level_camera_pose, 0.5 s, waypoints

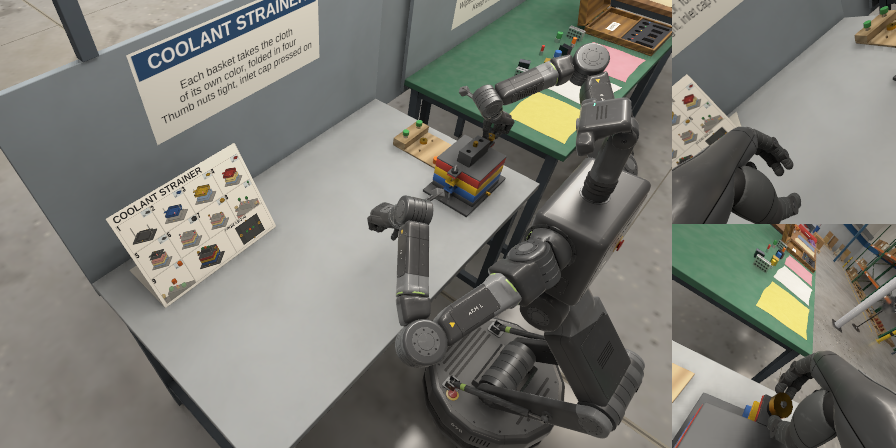R 523 1029 1299, 0 100 0, 78 0 63, 25, tips 15 27 123, 23 68 125, 6 67 124, -10 43 56, -22 42 51. L 148 1026 875, 7 100 6, 60 0 -80, 28, tips 15 -25 124, 24 -68 125, 6 -69 125, -10 -40 66, -22 -39 59. Base. Camera 1188, 0 75 66, 100 0 0
R631757575500600500578500563025t500500500i500500500m500500500r500500500l500500500 L537756469507600506560500420028t500500500i500500500m500500500r500500500l500500500 B500500500

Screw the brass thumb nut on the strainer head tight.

R631756575500600500548500588010t501507499i500498500m500497500r500498508l501498506 L537756469507600506560500420029i500501500m500501500l501500499
